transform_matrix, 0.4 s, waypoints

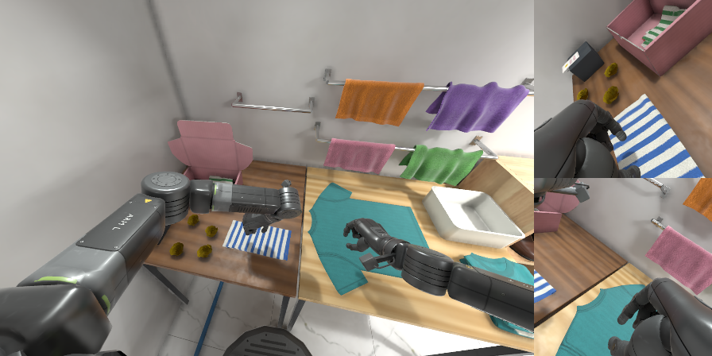R 404 -197 903, 21 22 -95, 95 19 26, 8, tips 15 30 124, 15 64 125, 7 44 74, -10 40 66, -22 39 59. L 443 102 834, 0 0 -100, -10 -100 0, 22, tips 15 -21 124, 15 -73 125, 6 -44 75, -10 -40 66, -22 -39 59. Base. Head 8 42. Camera 81 10 1434, 72 10 -68, 14 -99 0
right matrix: -0.242 0.946 0.214 0.404 0.955 0.194 0.223 -0.197 0.169 0.258 -0.951 0.903; gripper: 0.008; thumb: 0.015 0.030 0.124; index: 0.015 0.064 0.125; middle: 0.007 0.044 0.074; ring: -0.010 0.040 0.066; little: -0.022 0.039 0.059
left matrix: 0.995 -0.095 0.000 0.443 -0.095 -0.995 -0.001 0.102 0.000 0.001 -1.000 0.834; gripper: 0.022; thumb: 0.015 -0.021 0.124; index: 0.015 -0.073 0.125; middle: 0.006 -0.044 0.075; ring: -0.010 -0.040 0.066; little: -0.022 -0.039 0.059
base: 0.000 0.000 0.000
head: 0.140 0.735

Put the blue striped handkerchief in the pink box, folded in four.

right gripper: 0.009; ring: -0.010 0.040 0.065; little: -0.021 0.039 0.060
left matrix: 0.996 -0.086 -0.002 0.443 -0.086 -0.996 0.001 0.099 -0.002 -0.001 -1.000 0.775; thumb: 0.016 -0.021 0.124; little: -0.021 -0.039 0.059
